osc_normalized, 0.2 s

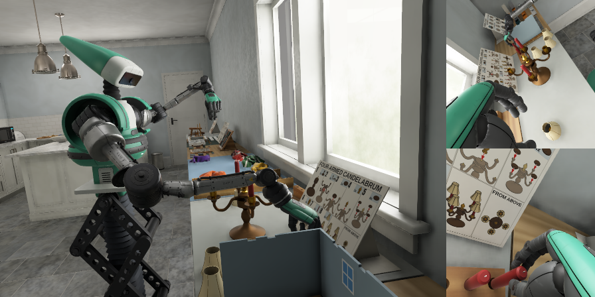R 625 -367 125, -1 -1 -100, 96 -26 0, 13, tips 15 32 124, 23 60 125, 6 61 125, -10 41 57, -22 41 52. L 381 422 465, 0 0 -100, -28 96 0, 41, tips 15 -19 124, 24 -75 126, 6 -75 125, -10 -40 66, -21 -39 60. Base. Camera 396 -1133 538, 2 99 -16, 100 -3 -8

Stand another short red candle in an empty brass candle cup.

[-0.005, 0.004, 0.079, 0.000, 0.000, 0.000, 1.00, 0.000, 0.000, 0.000, 0.000, 0.000, 0.000, 0.000, 0.000, 0.000, 0.000, 0.000, 0.000, -0.001, 0.003, -0.006, 0.000, 0.000, 0.000, 0.000, 0.000, 0.000, 0.13, 0.000, 0.000, 0.000, 0.000, 0.000, 0.000, 0.000, 0.000, 0.000, 0.000, 0.000, 0.000, 0.000, 0.000, 0.000, 0.000, 0.000, 0.000]
